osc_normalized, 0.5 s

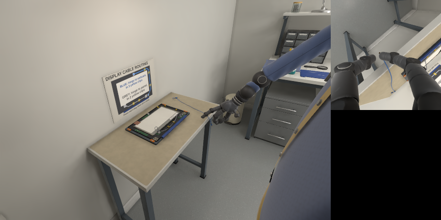R 588 -506 820, 50 34 -79, 34 77 54, 54, tips 0 -38 177, 15 -7 163, -15 84 179. Base. Camera 164 329 1468, 61 -59 -52, -72 -70 -5

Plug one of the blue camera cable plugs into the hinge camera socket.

[0.038, 0.049, -0.019, -0.256, 0.079, -0.471, 0.30, 0.000, 0.000, 0.000, 0.000, 0.000, 0.000, 0.000, 0.000, 0.000, 0.000, 0.000, 0.000]
